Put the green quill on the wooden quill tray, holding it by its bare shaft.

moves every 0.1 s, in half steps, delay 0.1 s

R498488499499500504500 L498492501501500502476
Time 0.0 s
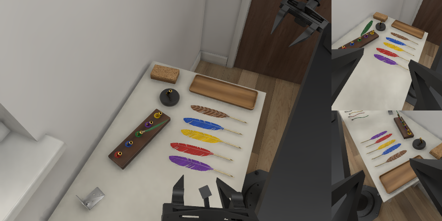C554 R585625406435558451429477567066 L510613293496547588599511498066

L493498508499502504500
L483508520495508509500
R498488499 L471522535490514514500
L458532550486522519500
L449544564483528522500
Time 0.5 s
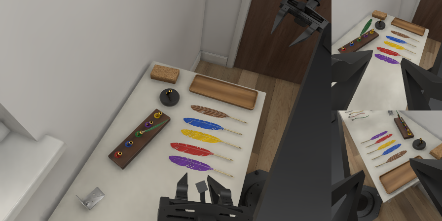C554 R585625406435557451429477567066 L507616297499551586598516492042

L444554575482534524500
L441560585484538526500
L437564590487540528500
L436566594492542527500
L434568595496542528500
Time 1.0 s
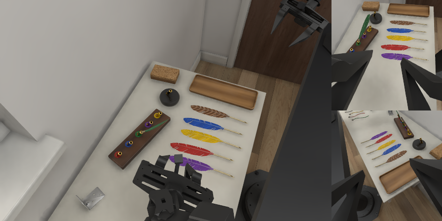C554 R585625406435557451429477567066 L498627310510560580591527468042

L434568595498542527500
L434568595503542526500
L432568594505542525500
L432568592505544525500
L433568590508544523500
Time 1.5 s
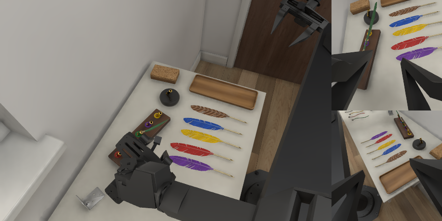C554 R585625406435557451429477567066 L486642327522563575572541444042

L435566589508544523500
L437562583508540523500
L442556574506536521500
L449546560507528519500
L457534546506522514500
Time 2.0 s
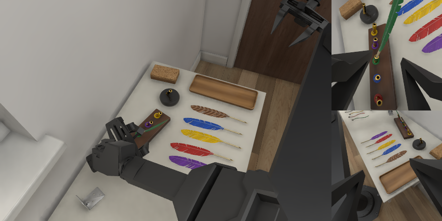C554 R585625406435557451429477567066 L474656343533564569549551429042

L467518532505516512500
L479504521
hold
hold
L498490508
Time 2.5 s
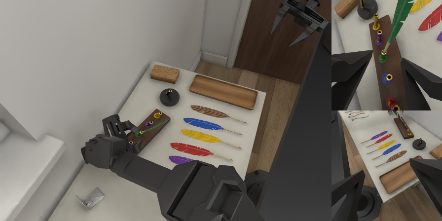C554 R585625406435557451429477567066 L469662347535565567541554426042

L507520512504500501500
L516552517502500501500
L522568523502498501500
L525562528503498503500
L520540531
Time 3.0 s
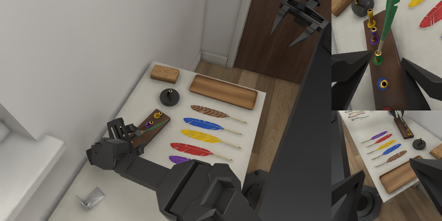C554 R585625406435558451429477567066 L471670349535565567541554426042

L512524529503498505500
L508512521
hold
hold
hold
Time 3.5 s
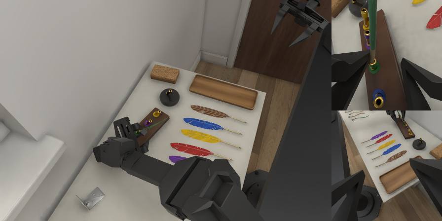C554 R585625406435558451429477567066 L473673353533565569540557428042

hold
hold
L488478505501500504500
L478454510502500507500
L473444515
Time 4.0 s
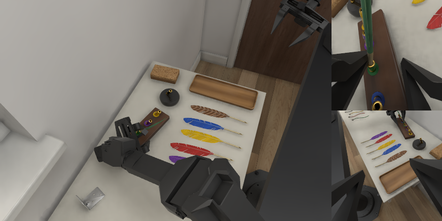C554 R585625406435558451429477567066 L474674353534565568540556427042

L472440517503500509500
L476446516
L484456512
hold
hold
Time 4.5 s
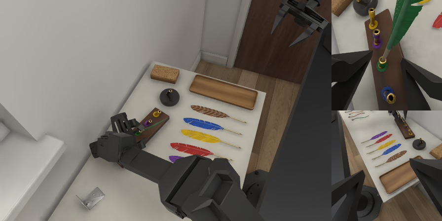C554 R585625406435558451429477567066 L471671354532566567539556427042

L492458512507500506460
L492454514507500506460
L492454514507500506473
L492458512
hold
L493456510
L498448506505500506500
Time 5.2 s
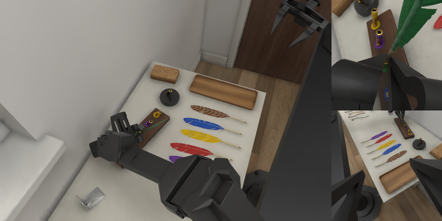C554 R585625406435558451429477567066 L471670355532566568539556427004

L505438497
L511424491
L514414488
L519406487506500508500
L526400491505500512500
L543400509504502520500
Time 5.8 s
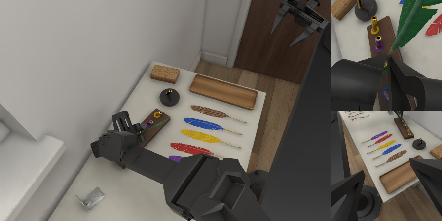C554 R585625406435558451429477567066 L475665352533566567540555427004

L560404535503502530500
L578416565502504540500
L589428585503506547500
L592438597501506552500
L591446601500506554500
